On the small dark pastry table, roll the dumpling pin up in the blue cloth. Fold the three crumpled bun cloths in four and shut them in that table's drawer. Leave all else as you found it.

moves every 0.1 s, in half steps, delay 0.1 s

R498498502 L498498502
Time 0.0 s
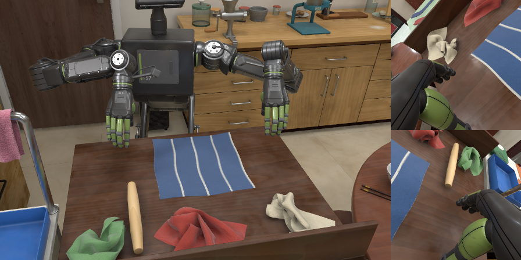C533 R449656480500600501497501400096t515488623i521606624m504606625r487607622l472604602e377626522 L559648487500600500501500600096t515512623i521394624m504394625r487393622l472396602e594646561

B501503506
B503510521
B505519539
B506526552
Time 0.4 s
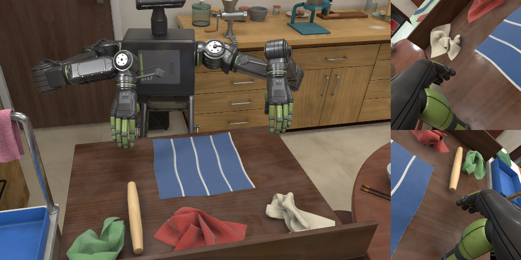C533 R455656479500600501501501400096t515488623i521606624m504606625r487607622l472604602e381626519 L565648490500600500497500600096t515512623i521394624m504394625r488393622l472396602e596646563

L508500502 B507528557
B506526552
B505519539
B502510520
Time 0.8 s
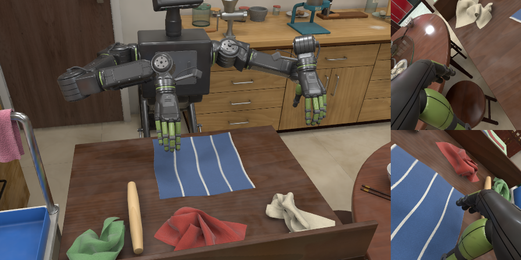C533 R488656476499600501517501401096t515488623i521606624m504606625r487607622l472604602e406626504 L595649505499600500481500598096t515512623i521394624m504394625r487393622l472396602e612646582

hold
hold
hold
hold
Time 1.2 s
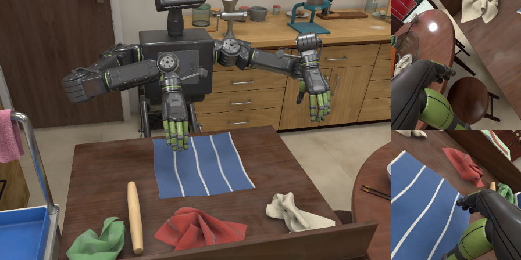C533 R490656476500600501519501402096t515488623i521606624m504606625r487607622l472604602e411626501 L596648507500600500480500598096t515512623i521394624m504394625r487393622l472396602e615646586

hold
hold
hold
hold
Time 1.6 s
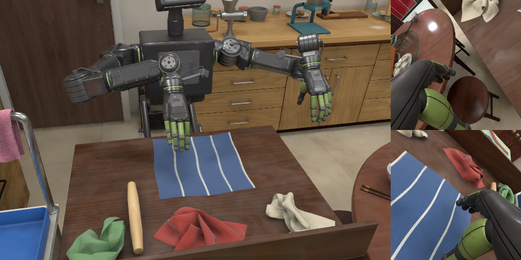C533 R491656476500600501519501402096t515488623i521606624m504606625r487607622l472604602e412626501 L597648507499600500479500598096t515512623i521394624m504394625r487393622l472396602e615646586

hold
hold
E489495
E467486
E447477
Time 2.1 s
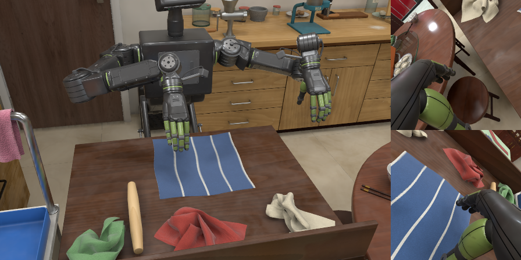C533 R491656476500600501519501402096t515488623i521606624m504606625r487607622l472604602e412626501 L597648507499600500480500598096t515512623i521394624m504394625r487393622l472396602e615646586

E443476
E460483
hold
hold
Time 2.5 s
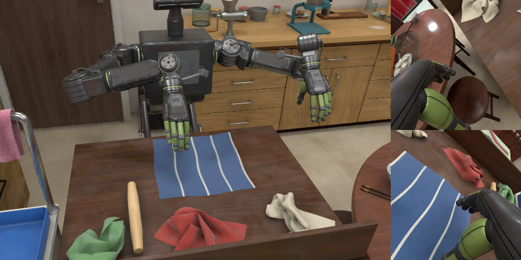C533 R491656476500600501519501402096t515488623i521606624m504606625r487607622l472604602e412626501 L597648507499600500480500598096t515512623i521394624m504394625r487393622l472396602e615646586

hold
hold
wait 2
R495496495500506500500t500506501i500494501m500493500r500493500l500495503
R490494488498512498500t500512501i500488501m500488500r500488500l500491505
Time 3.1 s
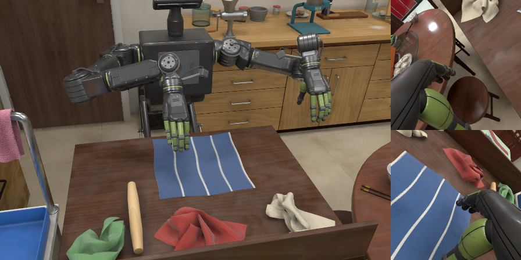C533 R491656476500600501519501402096t515488623i521606624m504606625r487607622l472604602e412626501 L597648507499600500480500598096t515512623i521394624m504394625r487393622l472396602e615646586

R486494479499516496500t500512501i500486501m500488500r500488500l500491504
R481494472499522496500t500512500i500489500m500488500r500488500l501490504
R478494467499528496500t500512500i500489500m500488500r500488500l501492503
R477492465499530496500t500504500i500501500m500497500r500494500l500493502
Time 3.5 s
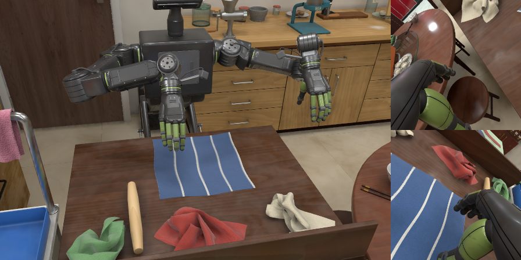C533 R489655472502600500507500400075t515502624i521590626m504592625r488592622l472594607e412626501 L597648507499600500480500598096t515512623i521394624m504394625r487393622l472396602e615646586

R477492461499530496500t500511500i500495500m500497500r500494500l500494501
R477494461497530495500t500504500m500495500
R477496463497530495500i500497500m500495500l500498500
R477496463499530496500t500503500i500499500m500499500e502492500
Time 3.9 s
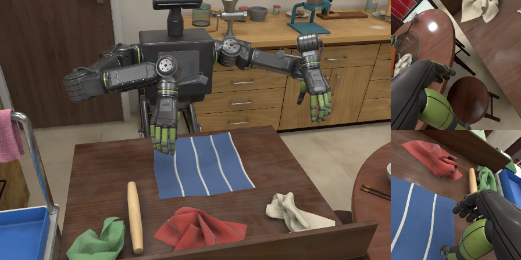C533 R484654463505600499484499401057t515513625i521584626m504585625r488583622l473585610e412625501 L597648507499600500480500598096t515512623i521394624m504394625r487393622l472396602e615646586

R477496463499532494500t501517498i500491499m500497499e506478501
R477496463497532493500t500499500i500498500m500499500
R477496463497530495500t500495500
R477498463499530496500
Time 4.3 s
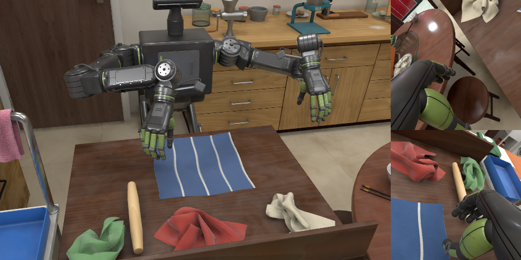C533 R480654455509600496462499408043t516522624i521578625m504581625r488582622l472584610e413623501 L597648507499600500480500598096t515512623i521394624m504394625r487393622l472396602e615646586

R477498461499530496500
R475500460497530495500
R477500463495530497500
R477502465495532497500
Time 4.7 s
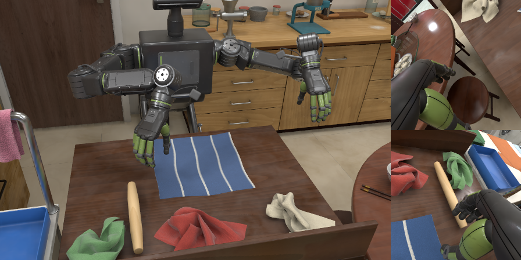C533 R475654446510599493442500418054t515513624i521581626m504582625r488582622l472584610e416622501 L597648507499600500480500598096t515512623i521394624m504394625r487393622l472396602e615646586

R477502463495532497500
R477504463496530497500
R477506463496530497500
R477508463495530497500
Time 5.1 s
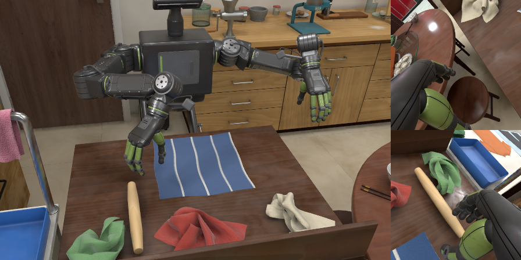C533 R471655437510599487425499434054t515513624i521581626m504582625r488582622l472584610e421623500 L597648507499600500480500598096t515512623i521394624m504394625r487393622l472396602e615646586

R477508461495530497500
R479508461495530497500
R479510461495532497500
R479510463495530497500
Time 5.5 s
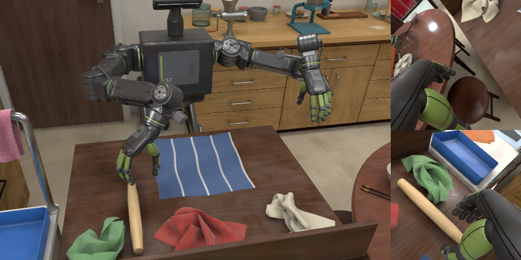C533 R466657429509598482412499453054t515513624i521581626m504582625r488582622l472584610e428623499 L597648507499600500480500598096t515512623i521394624m504394625r487393622l472396602e615646586

R478510465495528497500
R480508469496526497500
R484506476496520499500
R489504485496514499500
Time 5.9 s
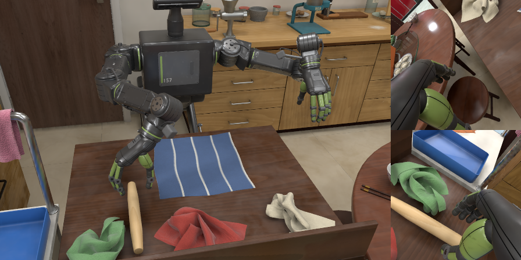C533 R462660421507597478404500473054t515513624i521581626m504582625r488582622l472584610e438624500 L597648507499600500480500598096t515512623i521394624m504394625r487393622l472396602e615646586

R493502493
R496500499500502500500
R498498502
hold
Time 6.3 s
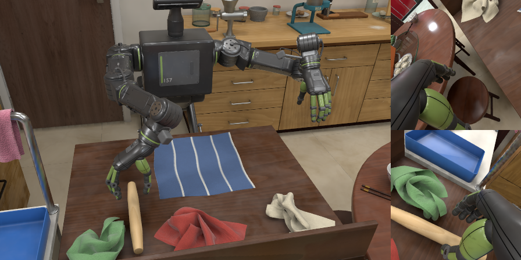C533 R461661418505597476402500479054t515513624i521581626m504582625r488582622l472584610e443624500 L597648507499600500480500598096t515512623i521394624m504394625r487393622l472396602e615646586

hold
hold
hold
R495498503
R495496503
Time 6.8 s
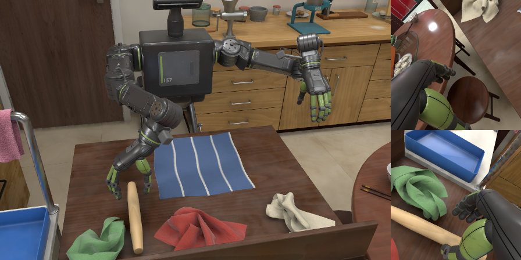C533 R461661418505597476402500479054t515513624i521581626m504582625r488582622l472584610e444624501 L597648507499600500480500598096t515512623i521394624m504394625r487393622l472396602e615646586

hold
hold
R497498504
hold
R498500502
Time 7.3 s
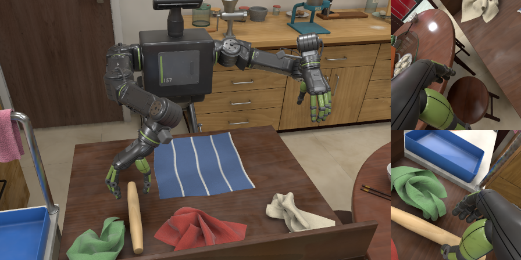C533 R461660419505597476402500479054t515513624i521581626m504582625r488582622l472584610e443624500 L597648507499600500480500598096t515512623i521394624m504394625r487393622l472396602e615646586

R498506502
R498512502
R496518501
R498522502
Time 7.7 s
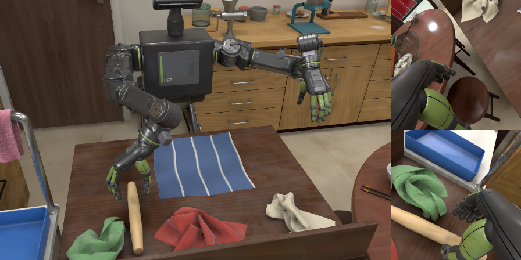C533 R461662418505597476402500479054t515513624i521581626m504582625r488582622l472584610e442624500 L597648507499600500480500598096t515512623i521394624m504394625r487393622l472396602e615646586

R498526502
R498526502
R496524501
R497520504
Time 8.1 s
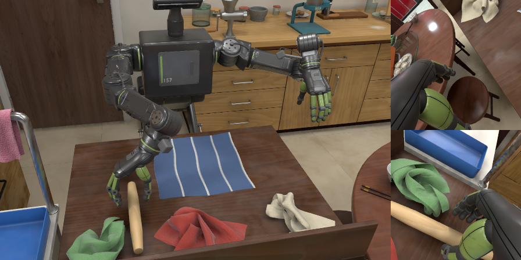C533 R460667418505597476402500479054t515513624i521581626m504582625r488582622l472584610e441627500 L597648507499600500480500598096t515512623i521394624m504394625r487393622l472396602e615646586

R497514504
R498508502
hold
hold
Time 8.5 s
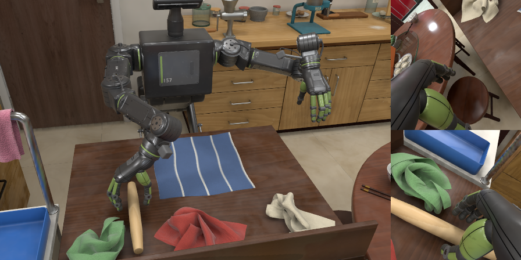C533 R460671418505597476402500479054t515513624i521581626m504582625r488582622l472584610e440629500 L597648507499600500480500598096t515512623i521394624m504394625r487393622l472396602e615646586

hold
R500500502
R500504502
R500508502
R500510502
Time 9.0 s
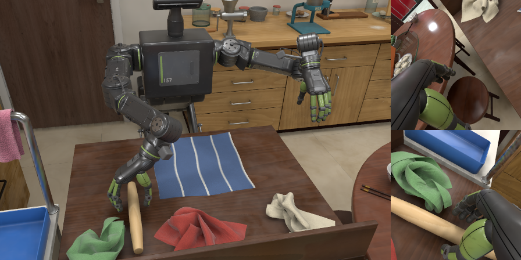C533 R460672418505597476402500479054t515513624i521581626m504582625r488582622l472584610e441630500 L597648507499600500480500598096t515512623i521394624m504394625r487393622l472396602e615646586

R500508502
R498508502
R498506502
hold
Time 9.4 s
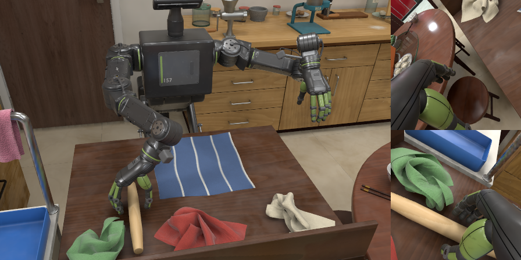C533 R461674418505597476402500479054t515513624i521581626m504582625r488582622l472584610e441631500 L597648507499600500480500598096t515512623i521394624m504394625r487393622l472396602e615646586

hold
hold
Rt500512500i500488500m500488500r500488500l500490500
hold
Rt500511500i500487500m500488500r500488500l500491499
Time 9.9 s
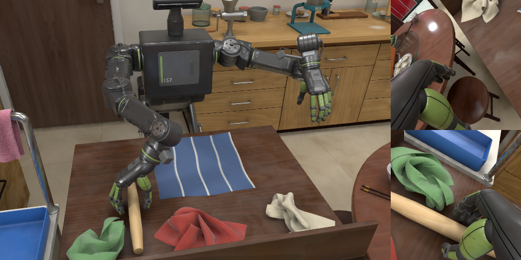C533 R461675418505597476402500479042t515518624i521575626m504575626r488576622l472578610e441631500 L597648507499600500480500598096t515512623i521394624m504394625r487393622l472396602e615646586

Rt500509500l500490499
Rt500502500i500494500m500495500r500494500l500495500
Ri500496499m500499499r500493500l500492500
Rt501509497i500492497m500497498
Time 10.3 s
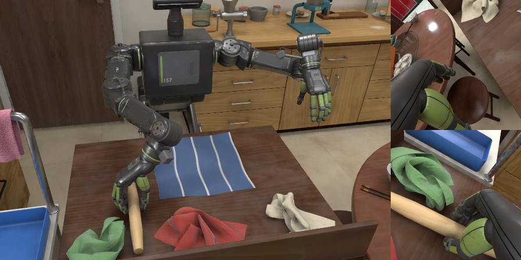C533 R461675418505597476402500479027t515525625i521567626m504567626r488566622l472568609e441631500 L597648507499600500480500598096t515512623i521394624m504394625r487393622l472396602e615646586

Rt501519494i500490496m500496498r500498499
Rt502523493i499490497m500496499r500497499
Rt501521494i499489497m500496499l500499500
Ri499488497m500495499r500497499
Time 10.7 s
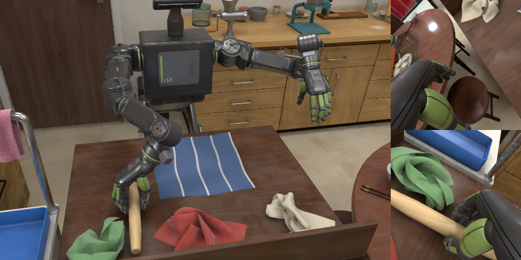C533 R461675418505597477402500479024t516526624i521566625m504566625r487564622l472564609e441631500 L597648507499600500480500598096t515512623i521394624m504394625r487393622l472396602e615646586

hold
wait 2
R497482504
R499466506
R498452510498498500500
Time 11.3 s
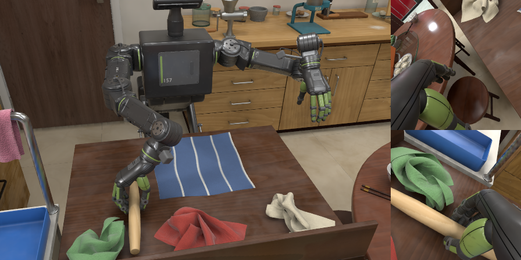C533 R461674419505597477402500479024t516526624i520566626m504565625r487564622l472563609e441631500 L597648507499600500480500598096t515512623i521394624m504394625r487393622l472396602e615646586

R499448514498494500500
R503456517500484498500t499520494
R507472524500474498500
R510480531500470500500
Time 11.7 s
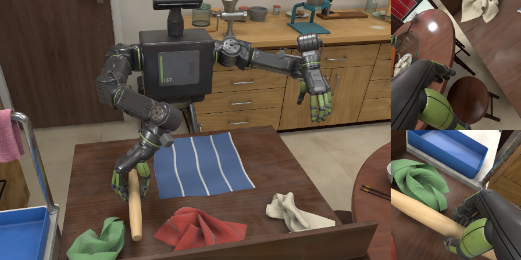C533 R461664421507597476404500473024t516526624i520566626m504565625r487564622l472563609e435626499 L597648507499600500480500598096t515512623i521394624m504394625r487393622l472396602e615646586

R515482538500468500500e447504500
R522484543500468500500
R523488546500468500500
R527488548500468500500
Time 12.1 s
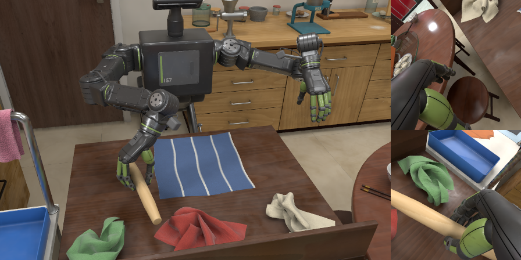C533 R465661428512597478412500452024t516526624i520566626m504565625r487564622l472563609e423626499 L597648507499600500480500598096t515512623i521394624m504394625r487393622l472396602e615646586

R529488551500470500500
R530490551502470500500
R531492551502468500500
R529494551500468498500
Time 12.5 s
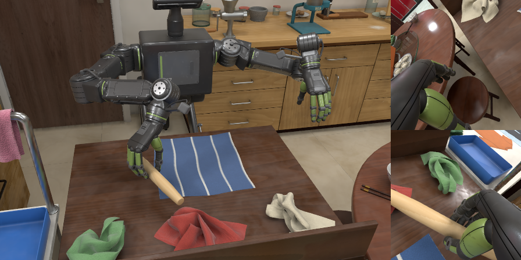C533 R472659439516597481426499433024t516526624i520566626m504565625r487564622l472563609e416626500 L597648507499600500480500598096t515512623i521394624m504394625r487393622l472396602e615646586

R527496550500468498500
R525498548500468500500
R523498546500470500500
R523498546500470500500t498520494m501495498
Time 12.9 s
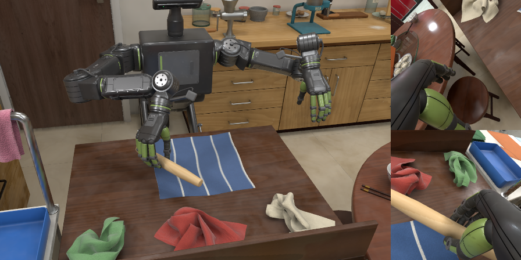C533 R478658449520597486444499417024t516526624i520566626m504565625r487564622l472563609e411626501 L597648507499600500480500598096t515512623i521394624m504394625r487393622l472396602e615646586

R525500546500468500500
R525500548500468500500
R525502548502468498500
R525504548502468498500
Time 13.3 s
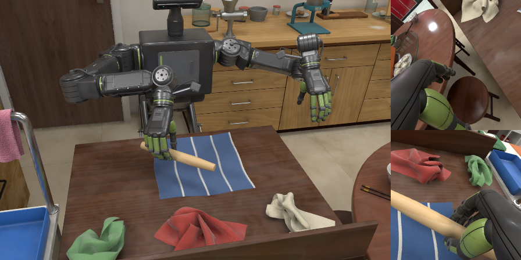C533 R484659459522597490465499407024t515526624i520566625m504565625r487564622l472563609e408627502 L597648507499600500480500598096t515512623i521394624m504394625r487393622l472396602e615646586

R523504548500470500500
R523504548500470500500
R523506546500468500500
R524508544500468500500
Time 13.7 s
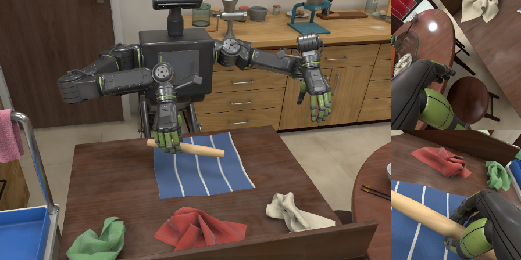C533 R490660469524597496487500401024t515526624i520566625m505565625r487564622l472563609e406628503 L597648507499600500480500598096t515512623i521394624m504394625r487393622l472396602e615646586

R522508543500468500500
R520510541500468498500
R517514538500470498500
R514520533500476500500
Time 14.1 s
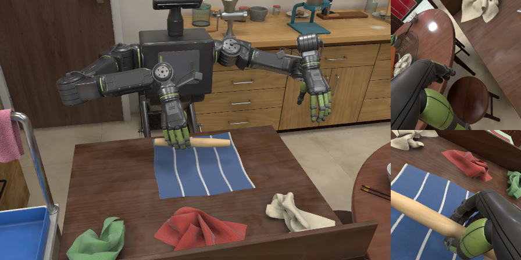C533 R495662478524597502511499401024t515526624i520566625m505565625r487564622l472563609e405630503 L597648507499600500480500598096t515512623i521394624m504394625r487393622l472396602e615646586

R511526527500480500500
R508532520500486500500
R504530513500492500500
R501518506
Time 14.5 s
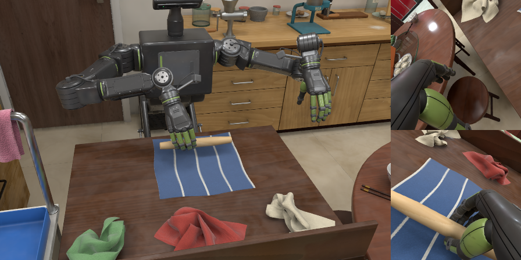C533 R498668484523597506526499403024t515526624i520566625m505565625r487564622l472563609e404634503 L597648507499600500480500598096t515512623i521394624m504394625r487393622l472396602e615646586

hold
hold
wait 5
R500498500
R500502502500504498500
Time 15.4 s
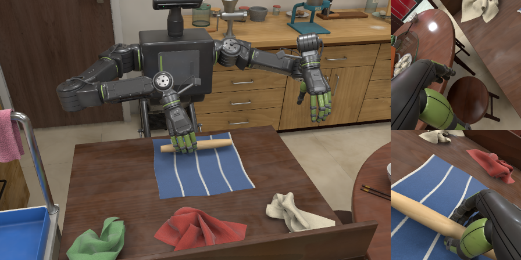C533 R499671485523597506527500404024t515526624i520566625m505565625r487564622l472563609e404635503 L597648507499600500480500598096t515512623i521394624m504394625r487393622l472396602e615646586

R500506502
R500506502500504500500
R500506502500504500500
R498506502500506500500
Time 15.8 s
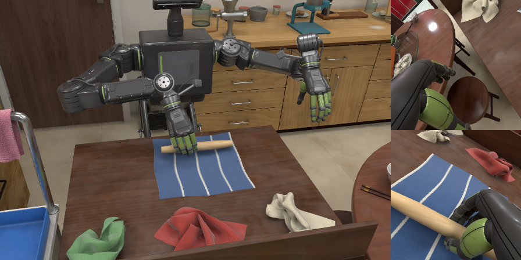C533 R499672485524597506525500403024t515526624i520566625m505565625r487564622l472563609e405636503 L597648507499600500480500598096t515512623i521394624m504394625r487393622l472396602e615646586

R498506502
R498506502t499519494i501489497m500494497r501497499l499499500
R498508502
R498508502
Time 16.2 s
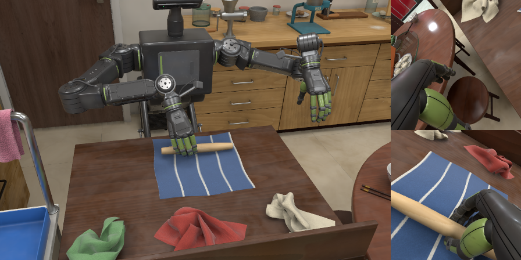C533 R499674485524597505522500403024t515526624i521566626m504565624r487564622l472563609e405637503 L597648507499600500480500598096t515512623i521394624m504394625r487393622l472396602e615646586

hold
R498498502
Rm500495498r500498499l501499500
hold
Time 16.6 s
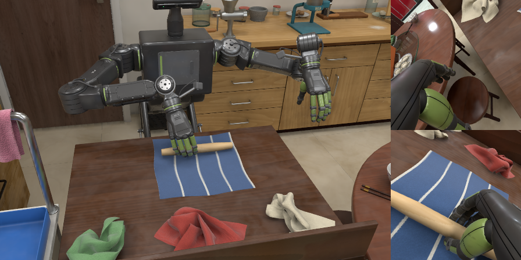C533 R499674485524597505522500403024t515526624i522565625m504565624r488564622l471563609e405637503 L597648507499600500480500598096t515512623i521394624m504394625r487393622l472396602e615646586

R498498502
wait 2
Rt499511497i499494498m500497499r500499500
Rt500501500i500499500m500499500r500499500l500499500
Rt500498500i500502500m500502500r500502500l500502500
Rt500497500i501504500m500504500r500504500l500504500
Rt500494500i500509500m500508500r500510500l500512500
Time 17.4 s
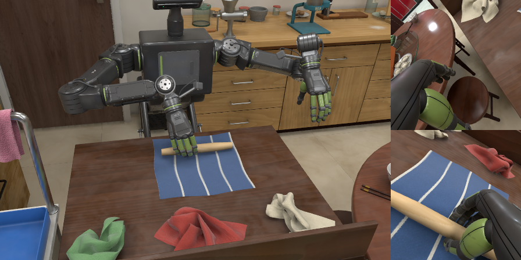C533 R499674485524597505522500403028t515523624i522567626m504566624r487565622l472564609e405637503 L597648507499600500480500598096t515512623i521394624m504394625r487393622l472396602e615646586

Rm500507501l500511500
Rt500498500l501509500
Ri499501500
hold
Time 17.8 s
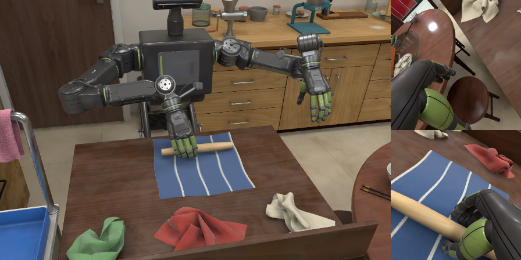C533 R499675485524597505522500403040t515519624i521575626m504574625r487575622l472577610e405637503 L597648507499600500480500598096t515512623i521394624m504394625r487393622l472396602e615646586

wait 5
R498492502t500503500i500498500r500498500l500498500 L489498502t500490501i500510501m500511500r500511500l500508504
R498486502t500509499i500495499m500498500 L479500502t500489501i500512501m500512500r500512500l500509505
R498478502t500504500i500497500m500499500 L469502502t500486501i500513500m500512500r500512500
R496474501500500502500t500509498i500495499m500497499 L463502503500502502500t500488500i500511500m500512500r500512500l501507503
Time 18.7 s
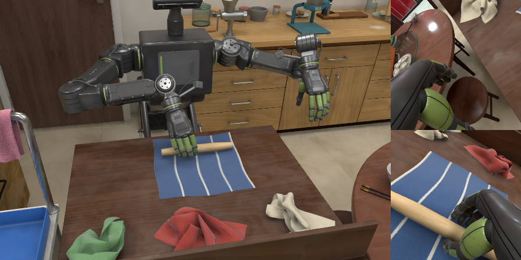C533 R499673485524597505522500403035t515522624i521572625m504573625r487573622l473575610e405636503 L596648507499600500480500598086t515504624i521404626m504403625r488402622l472402606e615647586

R496470501t500496500i500501500m500500501 L454504503t500488500i500512500m500512500r500512500l501509503
R494470501t500495501m500500501 L450506504t500488500i500512500m500512500r500512500l500510502
R492476500500500502500 L448506504500500502500t500489500i500512500m500512500r500512500l500513501
R491484502 L448506504t500490500i500505500m500511500r500510500l500511500
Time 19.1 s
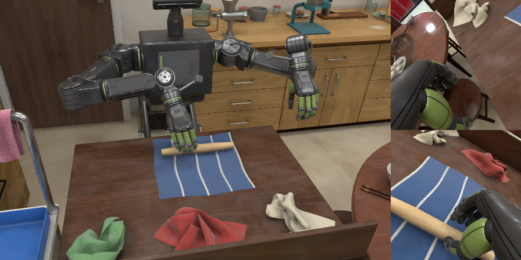C533 R499668485523597505522500403033t515524624i521571625m504572626r487573622l473575610e406633503 L587650508499600500480500598056t515489624i521419625m504417625r488417622l473413609e614648583

R489488504500500502500 L449506502t500497500i500505500m500505500r500505500l500504500
R485490505499500504500 L451506502500500502500t500498500i500503500m500503500r500503500l500503500e495500483
R480490506499500504500 L449506502t500501500i500501500l500503500e500492488
R478492510499502504500 L448508504500502502500t500492498i500504499m500503499e497494483
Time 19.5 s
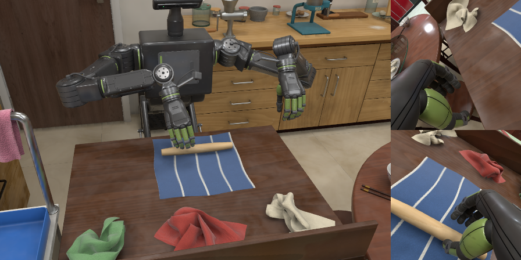C533 R496665485521598505522500403036t515521624i521572625m504572626r487573622l473575610e405631503 L576652508497600500480500598040t515482625i521426625m504427625r488426622l473422610e612649578

R473494513499502504500 L448508504500502502500t500497500i500501500m500501500e494496478
R473492515499500504500 L449508502500500502500t500493499i500504500m500502500e494492478
R470494516499500504500 L449508502t500502501i500499501m500499501e495496476
R470494518499500504500 L449510502500500502500i500499500m500499500e491496474
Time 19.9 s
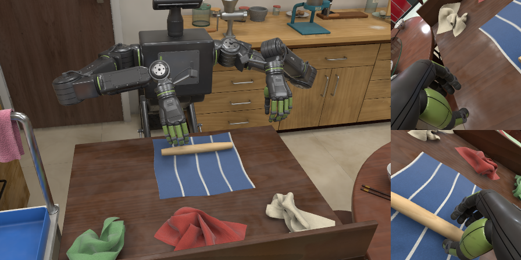C533 R491664487518598504521500402036t515521624i521572625m504572626r487573622l473575610e401630504 L566654508496600499481500598033t515477624i521429625m504429625r488427622l473425610e611648574

R470496516499500504500 L451510502e491494474
R472496517499500504500 L451510502500500502500e489498471
R474498517499500504500 L451512502500500502500e489496471
R476498516499500504500 L451512500500500502500e489492471
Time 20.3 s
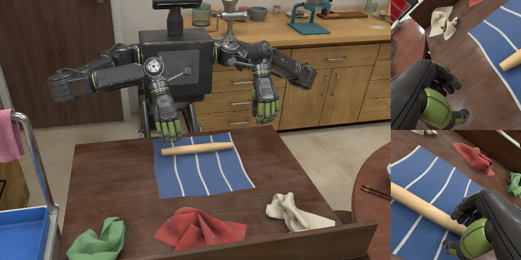C533 R485663491515599503521500402036t515521624i521572625m504572626r487573622l473575610e397629506 L555657508495600499480500598036t515479625i521428625m504428625r488427622l473425610e609647568

R476502516499502504500 L453512501500500502500e488494471
R476506518499502504500 L453514503e488496471
R478510520 L453516503500500502500e489492473
R480512520499500504500 L453516503e482494468
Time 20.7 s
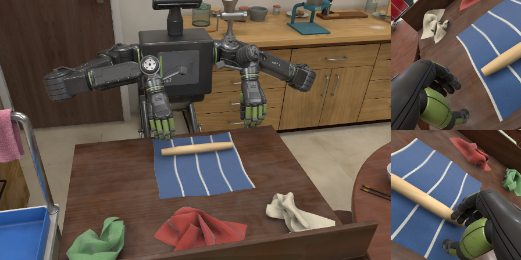C533 R480664494512599503521500402036t515521624i521572625m504572626r487573622l473575610e394628508 L545660508494600499480500598036t515479625i521428625m504428625r488427622l473425610e606645561

R482514517499502504500 L451518502500500502500e482494468
R483516515499502504500 L451520502e482492468
R487518512 L456522503500500502500e481500472
R490518508500500502500 L460526504
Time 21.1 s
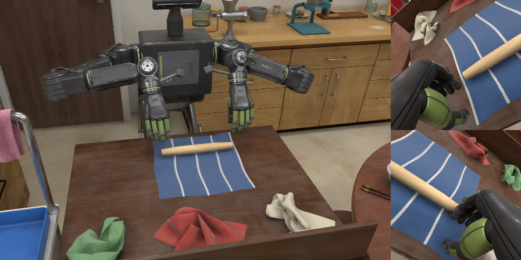C533 R476667498510599502520500402036t515521624i521572625m504572626r487573622l473575610e391629509 L535664508493600499480500598036t515479625i521428625m504428625r488427622l473425610e602643554

R494520507 L471530502
R497518505 L480530500
R500516502 L487526502
R500512502 L493518503
